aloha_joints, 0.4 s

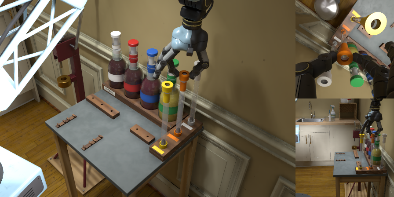R joints 44 38 34 93 -22 57 -114, 724 -241 334, 0 3 -100, -35 94 3, 28, tips 0 -27 175, 30 95 177, 0 25 177, -30 94 176. Torso joints 557. Camera -108 -548 935, 68 37 -63, 49 -87 1
[0.764, 0.660, 0.585, 1.615, -0.376, 0.996, -1.991, 0.19, 0.000, -0.027, 0.175, 0.030, 0.095, 0.177, 0.000, 0.025, 0.177, -0.030, 0.094, 0.176, 0.557]

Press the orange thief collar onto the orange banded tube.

[0.765, 0.657, 0.585, 1.618, -0.374, 0.998, -1.992, 0.07, 0.000, 0.000, 0.164, 0.030, 0.094, 0.177, 0.000, -0.017, 0.156, -0.030, 0.094, 0.176, 0.556]
